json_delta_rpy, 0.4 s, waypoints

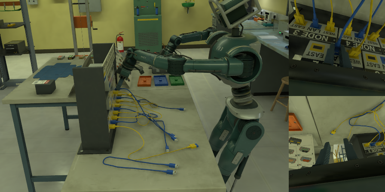R 419 -370 1056, 57 15 -81, -25 97 0, 35. L 659 16 1057, 45 -1 -90, 1 100 0, 13. Base. Camera 496 1583 1615, 1 -93 -37, -100 0 -3

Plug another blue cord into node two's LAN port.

{"right": {"position": {"x": 1.8, "y": -0.1, "z": -0.7}, "rotation": {"roll": 0.0, "pitch": 0.1, "yaw": 0.0}}, "left": {"position": {"x": 12.6, "y": 0.8, "z": -4.0}, "rotation": {"roll": -0.1, "pitch": -0.6, "yaw": 0.1}, "grip": 0.00}}
